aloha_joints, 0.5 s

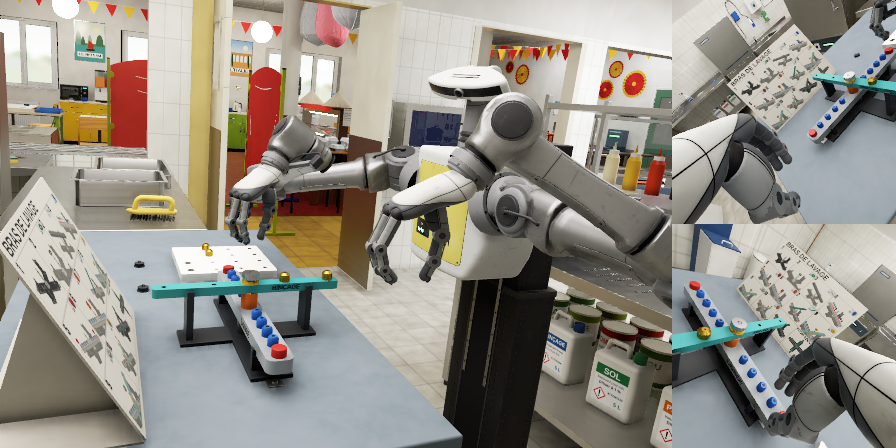R joints 69 37 -49 128 54 -98 66, 569 -7 149, 0 0 -100, 91 42 0, 29, tips 15 28 134, 26 73 136, 7 74 136, -11 43 71. L joints 2 86 32 130 92 -85 26, 467 451 220, 0 0 -100, -97 26 0, 36, tips 14 -24 134, 25 -77 135, 7 -77 135, -11 -77 131. Torso joints 649. Base. Camera 842 1063 440, -38 -90 -23, -92 37 9
[0.030, 1.494, 0.557, 2.276, 1.611, -1.483, 0.455, 0.35, 0.014, -0.024, 0.134, 0.025, -0.077, 0.135, 0.007, -0.077, 0.135, -0.011, -0.077, 0.131, 1.212, 0.654, -0.850, 2.230, 0.950, -1.715, 1.149, 0.28, 0.015, 0.028, 0.134, 0.026, 0.073, 0.136, 0.007, 0.074, 0.136, -0.011, 0.043, 0.071, 0.649, 0.000, 0.000, 0.000]

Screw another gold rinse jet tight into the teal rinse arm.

[0.030, 1.494, 0.556, 2.274, 1.610, -1.484, 0.453, 0.35, 0.014, -0.024, 0.133, 0.025, -0.077, 0.135, 0.007, -0.076, 0.135, -0.011, -0.077, 0.132, 1.026, 0.907, -0.728, 2.290, 0.988, -1.616, 1.014, 0.29, 0.014, 0.028, 0.134, 0.026, 0.073, 0.136, 0.007, 0.074, 0.135, -0.011, 0.043, 0.071, 0.649, 0.000, 0.000, 0.000]
